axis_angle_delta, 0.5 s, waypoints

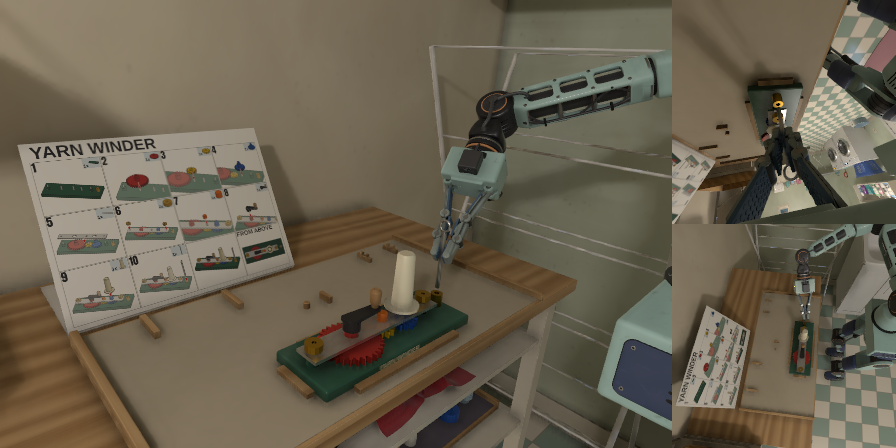R 404 -16 128, -19 68 -71, -96 -27 0, 6. Base. Camera -2 589 416, 70 -63 -34, -66 -75 4

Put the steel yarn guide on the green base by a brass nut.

position: -0.1 0.0 -1.1; rotation: 0.03 0.07 1.00 0.4; gripper: 0.0
base: 0.0 0.0 0.0
